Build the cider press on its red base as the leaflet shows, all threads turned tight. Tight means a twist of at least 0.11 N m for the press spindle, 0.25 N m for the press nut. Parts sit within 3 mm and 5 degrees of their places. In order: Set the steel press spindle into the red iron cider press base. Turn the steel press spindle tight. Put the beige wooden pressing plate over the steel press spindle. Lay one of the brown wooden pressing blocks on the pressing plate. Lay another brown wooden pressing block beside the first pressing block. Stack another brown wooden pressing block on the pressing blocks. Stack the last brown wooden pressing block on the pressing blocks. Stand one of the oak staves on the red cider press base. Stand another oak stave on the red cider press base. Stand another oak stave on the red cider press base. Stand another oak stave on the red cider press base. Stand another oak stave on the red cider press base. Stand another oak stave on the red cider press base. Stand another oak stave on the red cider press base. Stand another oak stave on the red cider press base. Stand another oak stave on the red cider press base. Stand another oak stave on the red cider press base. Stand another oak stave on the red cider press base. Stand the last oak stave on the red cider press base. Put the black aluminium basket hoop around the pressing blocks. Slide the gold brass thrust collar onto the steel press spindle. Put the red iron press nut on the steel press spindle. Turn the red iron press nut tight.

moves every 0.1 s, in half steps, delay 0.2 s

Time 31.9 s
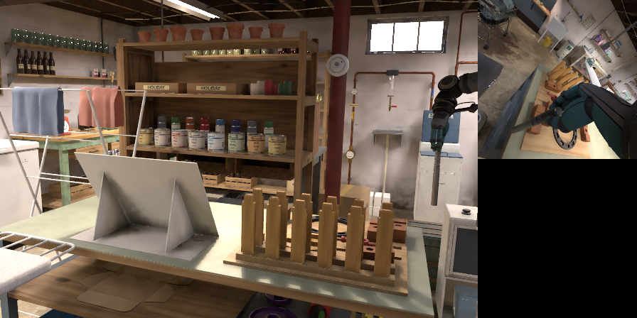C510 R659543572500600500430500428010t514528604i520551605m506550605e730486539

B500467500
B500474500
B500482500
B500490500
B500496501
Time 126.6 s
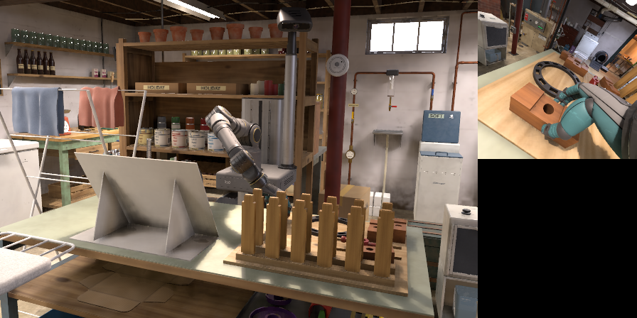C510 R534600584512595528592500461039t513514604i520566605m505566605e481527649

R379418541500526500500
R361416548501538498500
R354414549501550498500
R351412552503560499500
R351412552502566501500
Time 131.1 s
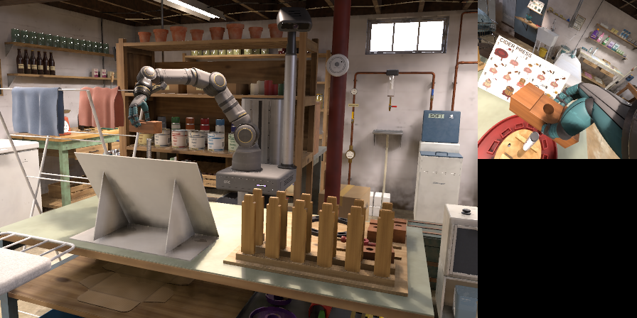C510 R412533627528595485451500413039t513514604i520566605m505566605e474495704

R506530525
R503528514
R501524504
R500520500
R500514500
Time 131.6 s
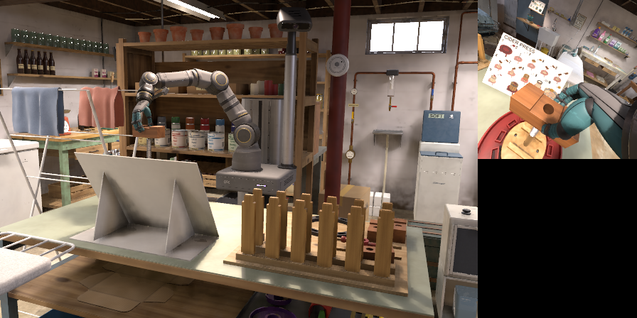C510 R414539632530594485452501412039t513514604i520566605m505566605e476494707

hold
hold
hold
hold
R500520500
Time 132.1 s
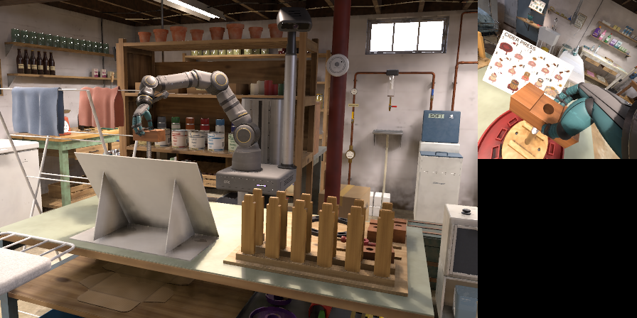C510 R414541632530594485452501412039t513514604i520566605m505566605e475494707

R500542500
R500572500e483512513
R500592500
R500604500
R501610498
R501610498
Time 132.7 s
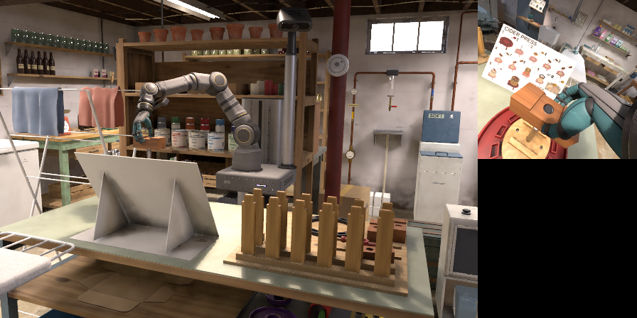C510 R414554632530594485452501412039t513514604i520566605m505566605e472496709

R503608499
R503596499
R500582500
R500562500
R500548500
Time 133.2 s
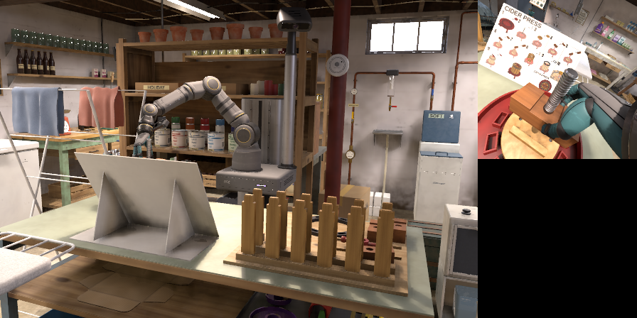C510 R414573632530594485452501412039t513514604i520566605m505566605e466501710

R500538500
R500530500
hold
hold
hold
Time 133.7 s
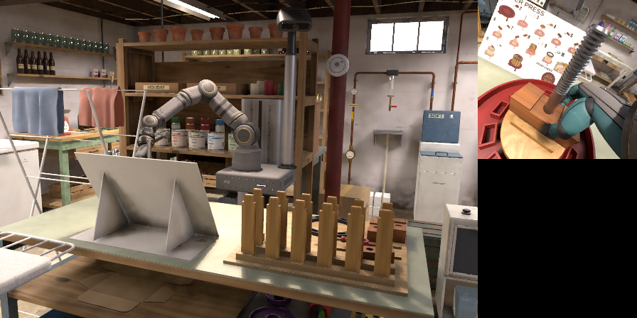C510 R414582632530594485452501412039t513514604i520566605m505566605e463504710

hold
R499504496500498500500
R498502495500496500500
R498500495500500500500
R499500497500504500500
R504500501498502499500
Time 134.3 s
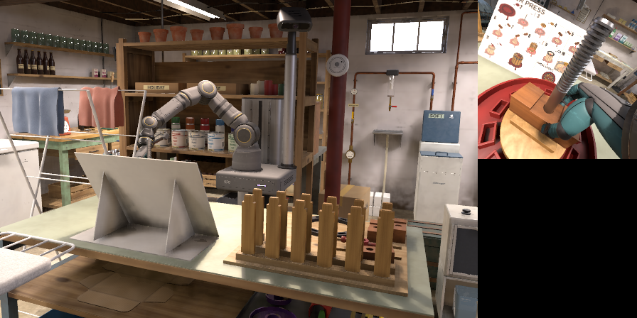C510 R414582632530594485453501412039t513514604i520565605m505565605e463505710

R506498506498498499500
R505498508500500500500
R502498505500504500500
R501500503
R500502500500500500500
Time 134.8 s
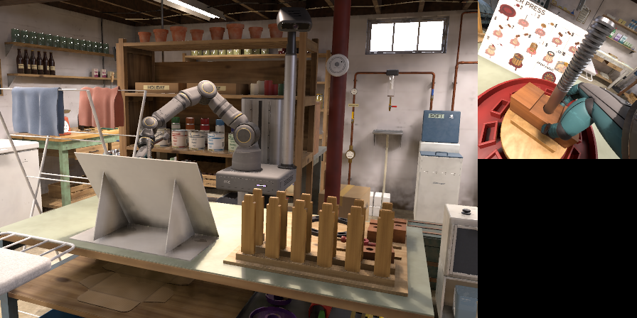C510 R414582632530594484452501412039t513514604i520566605m505565605e463504711

hold
R499502497
hold
R501500498
hold
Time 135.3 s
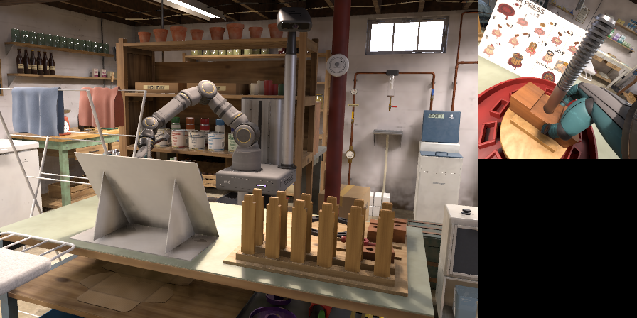C510 R414582632530594484452500412039t513514604i520566605m505565605e463505711

hold
R500504500
R500510500
R500514500
R500516500t501521495i498489498m501489497
R500512500t500507499i499496500m500496499
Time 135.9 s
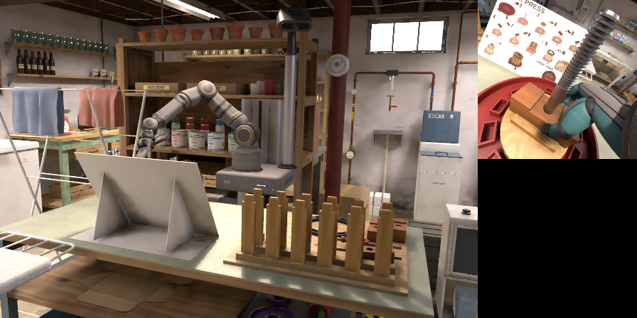C510 R414584632530594484452500412039t513514604i520565605m505565605e462505711

Rt500499500i500501500m500501500
Rt500499500i501501500m499501500
Rt500499500i501502500m500502500
Rt500498500i500502500m500502500
Rt500494500i500506500m500505500
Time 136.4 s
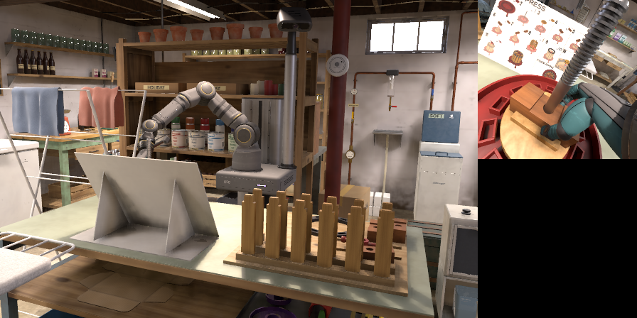C510 R414585632530594484452501412044t513511604i520568605m505568605e462506711

R501500498t500492500i500508500m500508500
Rt500494500i500505500m500505500
Rt500497500i500501500
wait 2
R500498500
Rt500501500
hold
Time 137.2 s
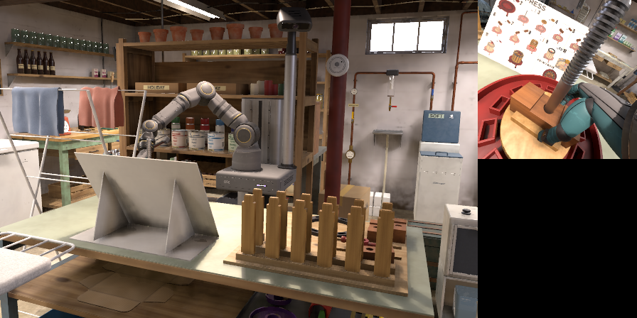C510 R414585632530594484452501412057t513504604i520574605m505574605e462506711

hold
R498478499
R493458502
R477440504
R461434503
R446436478
R441438445500498500500
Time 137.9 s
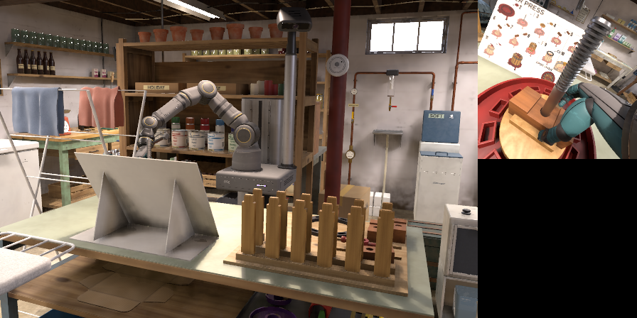C510 R412579633530594484452501412057t513504604i520574605m505574605e463504710

R456438405497498503500
R480436374496498505500
R519438358493498508500
R556446357492498510500
R595466368490498511500
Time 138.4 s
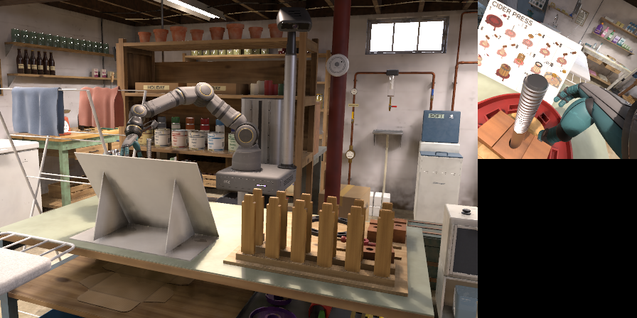C510 R404567619529594484453499412057t513505604i520574605m505574605e460508698

R623488385490498511500
R642518409490498511500
R653542430490496511500
R656562450492496510500
R657572465492496510500
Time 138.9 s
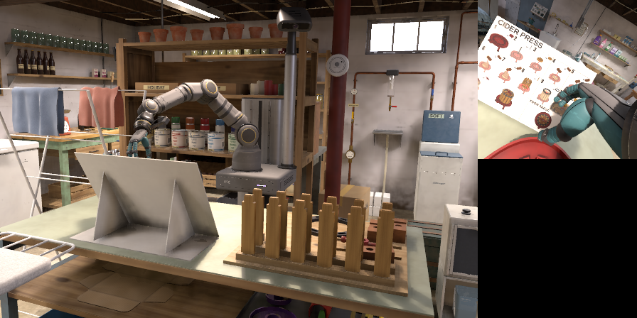C510 R423563596523595478455490411057t513505604i520574605m505574605e468501691

R649574475493498508500
R638572482494498506500
R617562487
R597552490
R573540492
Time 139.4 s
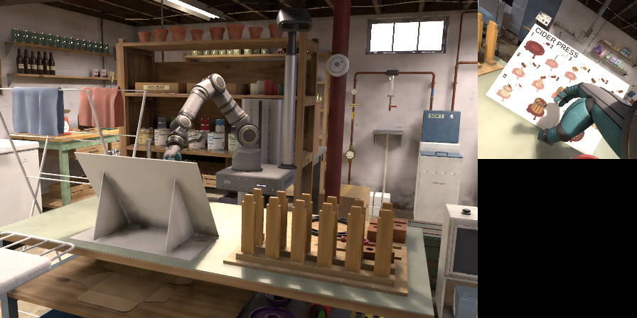C510 R452577589517595474457483411057t513505604i520574605m505574605e474497689

R553528494
R531516496
hold
R504504499
hold
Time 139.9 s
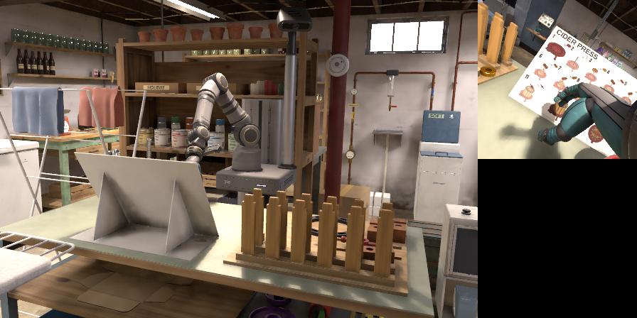C510 R464583588517595473457483411057t513505604i520574605m505574605e476497686

hold
hold
R500498500
B500506500
B500518500
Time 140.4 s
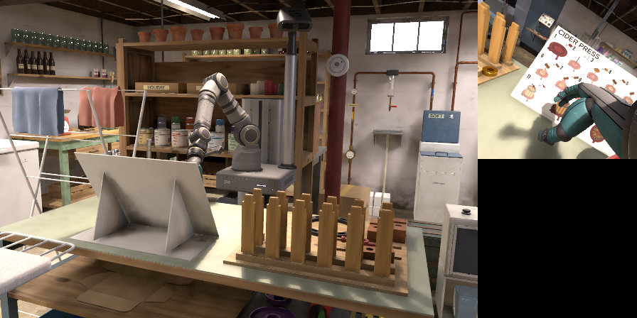C510 R465584588517595473457483411057t513505604i520574605m505574605e476497686

R503500499499500502500 B500531501
B500542501
B500552501
B500560501
B500565502
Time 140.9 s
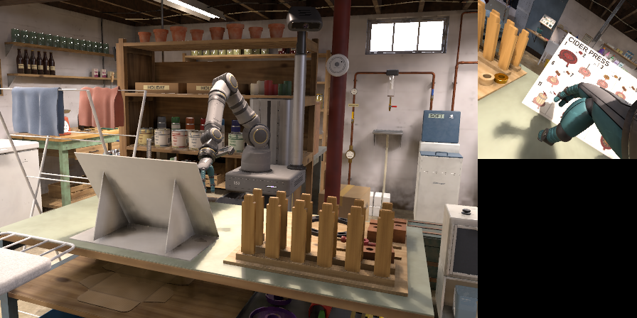C510 R481584581517595473458482411057t513505604i520574605m505574605e492497679

B500566502
B500565502
B499562501
B499557501
B500548501
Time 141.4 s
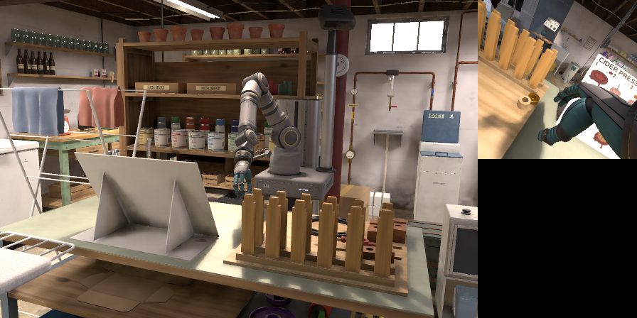C510 R513584569517595473458482411057t513505604i520574605m505574605e523497667

B500537501
B500525501
B500512500
hold
hold
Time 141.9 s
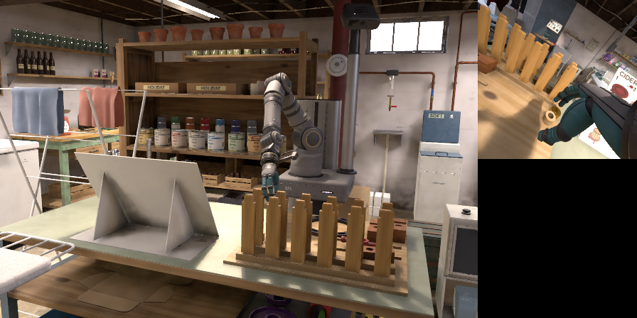C510 R530584562517595473458482411057t513505604i520574605m505574605e539497661

hold
hold
R521502489
R547506475499500502500
R587512453497498503500
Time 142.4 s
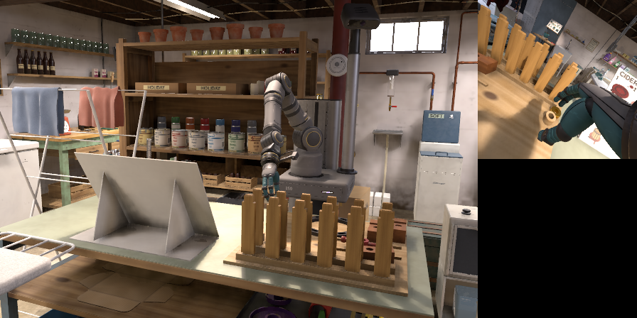C510 R531584562517595473458482411057t513505604i520574605m505574605e539497660

R619516435493498508500
R639520416490498511500
R648520403488496515500
R648522392488496515500e575538399
R642522383488496517500
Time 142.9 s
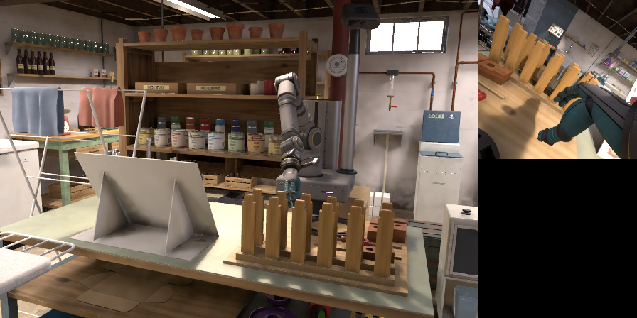C510 R551587550513594469460476411057t513505604i520574605m505574605e551497646

R631522379488496515500
R618520381489496513500
R601518392
R581514406494498506500
R561510426
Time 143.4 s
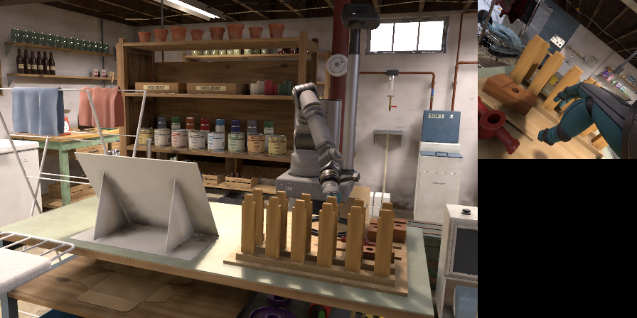C510 R575591527506593463465467412057t513505604i520574605m505574605e564508628

R542506447
R524502468
hold
hold
hold
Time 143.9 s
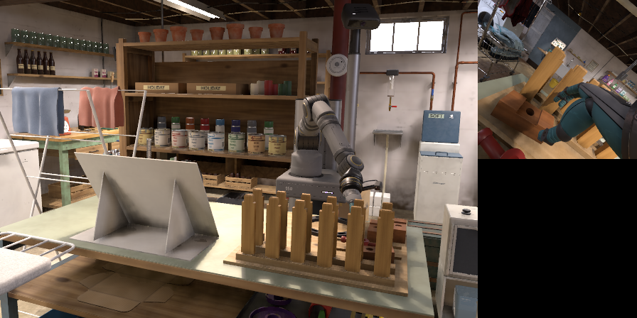C510 R584592517504592461466465413057t513505604i520574605m505574605e571516622

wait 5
R497498501
hold
hold
R489494524t500503500i500499500m500499500
R482488549t500507500i500497500m500497500
R472478583t500502500i500499500m500499500
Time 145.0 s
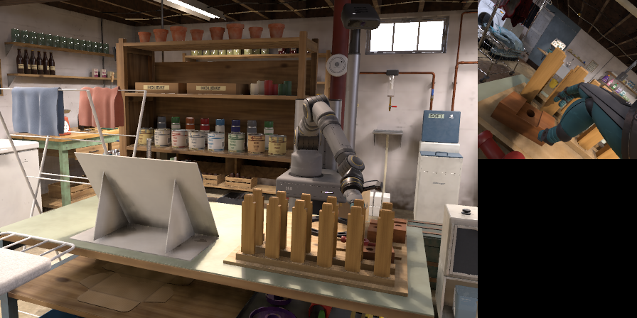C510 R583592518504592461466465413055t513506604i520573605m505574605e571516622

R466472607t500499500e464424564
R465472613t500497500
R468474605
R474480584
R479486563
